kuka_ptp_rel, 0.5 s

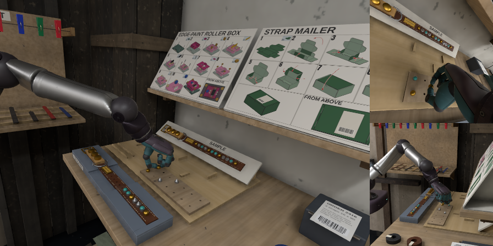R joints -39 50 -78 96 -109 -44 146, 605 -120 41, 0 0 -100, 90 -43 0, 2, tips 18 33 107, 19 57 108, 7 44 65, -10 41 58, -22 41 53. Torso joints 567. Base. Camera 207 -605 402, 69 66 -30, 71 -70 8

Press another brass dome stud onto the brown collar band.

PTP_REL {A1 -11.07, A2 -10.17, A3 -8.86, A4 16.81, A5 -1.17, A6 4.89, A7 -10.51}
GRIP(0.0)
SET_index({index_x 0.1, index_y -1.4, index_z -0.2})
SET_middle({middle_x 0.0, middle_y 0.9, middle_z -1.5})
SET_ring({ring_x -0.8, ring_y 2.4, ring_z -1.9})
SET_little({little_x -0.7, little_y 1.3, little_z -1.3})
